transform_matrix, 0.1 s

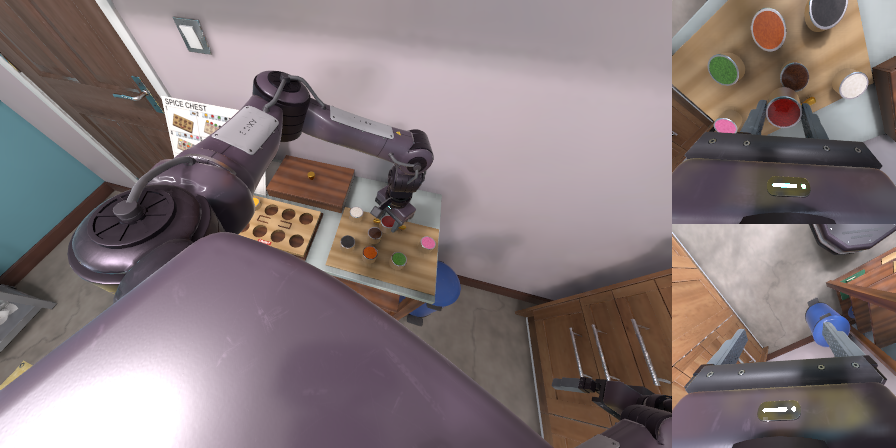R 395 -431 103, 0 0 -100, 0 100 0, 110. L 509 160 107, 1 1 -100, 23 97 1, 49. Base. Head 40 58. Camera 109 42 724, 40 34 -85, 64 -77 0
right matrix: -1.000 0.000 -0.002 0.395 0.000 1.000 0.001 -0.431 0.002 0.001 -1.000 0.103; gripper: 0.110
left matrix: -0.974 0.229 0.008 0.509 0.229 0.974 0.005 0.160 -0.006 0.007 -1.000 0.107; gripper: 0.049
base: 0.000 0.000 0.000
head: 0.697 1.021

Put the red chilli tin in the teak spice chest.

right matrix: -1.000 0.000 -0.002 0.395 0.000 1.000 0.001 -0.430 0.002 0.001 -1.000 0.104
left matrix: -0.974 0.228 0.004 0.486 0.228 0.974 0.005 0.208 -0.002 0.005 -1.000 0.110; gripper: 0.041
